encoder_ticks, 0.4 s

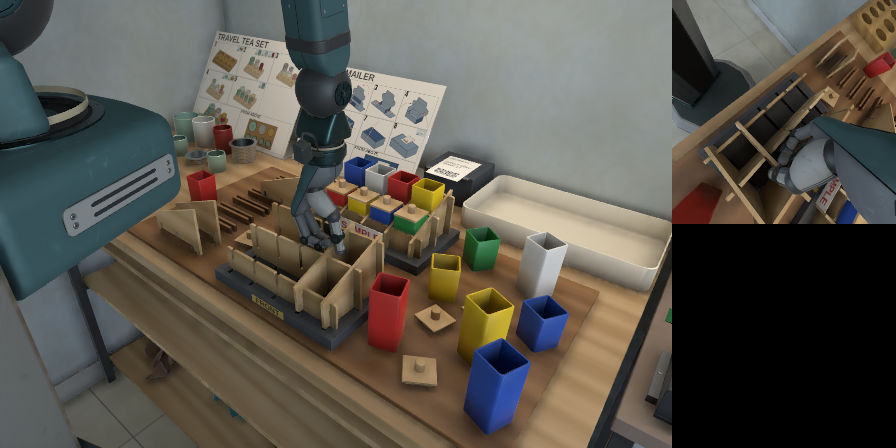R joints 20 48 124 8 -96, 377 -155 97, -15 -58 -80, 20 77 -60, 0, tips 18 39 123, 22 52 107, 3 52 112. Torso joints 748. Base. Camera -184 -377 498, 80 32 -51, 37 -93 0
2280,2600,3456,2137,960,0,18,39,123,22,52,107,3,52,112,748,0,0,2048

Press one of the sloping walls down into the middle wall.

2274,2599,3457,2136,959,0,19,65,111,21,47,105,5,48,111,748,0,0,2048
